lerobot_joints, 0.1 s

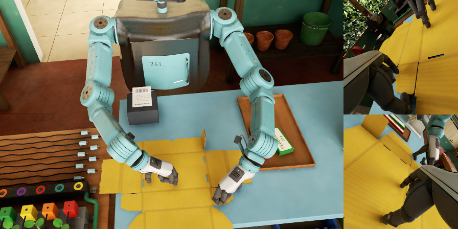R joints 81 7 -48 44 78 -77 -55, 642 -43 877, 2 1 -100, 17 99 1, 51, tips 16 0 124, 15 88 126, 6 43 74. L joints 82 19 -55 42 85 -60 -43, 708 159 860, 7 -8 -99, -61 79 -10, 31, tips 12 -14 108, 16 -77 107, 6 -43 74. Torso joints 226. Base. Camera 1199 -14 1796, -68 2 -73, 7 100 -4
{"right_j1.pos": 81.4, "right_j2.pos": 6.7, "right_j3.pos": -47.9, "right_j4.pos": 44.5, "right_j5.pos": 77.5, "right_j6.pos": -77.3, "right_j7.pos": -54.9, "right_grip.pos": 53, "right_thumb_x.pos": 16.3, "right_thumb_y.pos": 0.2, "right_thumb_z.pos": 124.1, "right_index_x.pos": 14.6, "right_index_y.pos": 87.9, "right_index_z.pos": 125.6, "right_middle_x.pos": 6.0, "right_middle_y.pos": 43.5, "right_middle_z.pos": 74.1, "left_j1.pos": 81.9, "left_j2.pos": 19.2, "left_j3.pos": -55.4, "left_j4.pos": 41.7, "left_j5.pos": 84.8, "left_j6.pos": -59.8, "left_j7.pos": -43.3, "left_grip.pos": 33, "left_thumb_x.pos": 11.6, "left_thumb_y.pos": -13.9, "left_thumb_z.pos": 107.8, "left_index_x.pos": 16.3, "left_index_y.pos": -77.0, "left_index_z.pos": 107.5, "left_middle_x.pos": 6.2, "left_middle_y.pos": -43.3, "left_middle_z.pos": 74.2, "t1.pos": 226.2, "forward.pos": 0.0, "left.pos": 0.0, "turn_left.pos": 0.0}

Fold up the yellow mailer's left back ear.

{"right_j1.pos": 80.4, "right_j2.pos": 6.1, "right_j3.pos": -48.3, "right_j4.pos": 42.2, "right_j5.pos": 77.2, "right_j6.pos": -76.2, "right_j7.pos": -56.7, "right_grip.pos": 49, "right_thumb_x.pos": 12.6, "right_thumb_y.pos": 6.4, "right_thumb_z.pos": 124.4, "right_index_x.pos": 15.5, "right_index_y.pos": 95.6, "right_index_z.pos": 124.7, "right_middle_x.pos": 6.1, "right_middle_y.pos": 43.5, "right_middle_z.pos": 74.1, "left_j1.pos": 82.7, "left_j2.pos": 18.1, "left_j3.pos": -55.4, "left_j4.pos": 41.2, "left_j5.pos": 84.8, "left_j6.pos": -59.9, "left_j7.pos": -42.4, "left_grip.pos": 17, "left_thumb_x.pos": 17.1, "left_thumb_y.pos": -18.0, "left_thumb_z.pos": 106.5, "left_index_x.pos": 16.3, "left_index_y.pos": -76.6, "left_index_z.pos": 107.5, "left_middle_x.pos": 6.2, "left_middle_y.pos": -43.3, "left_middle_z.pos": 74.5, "t1.pos": 224.9, "forward.pos": 0.1, "left.pos": -0.1, "turn_left.pos": 0.0}
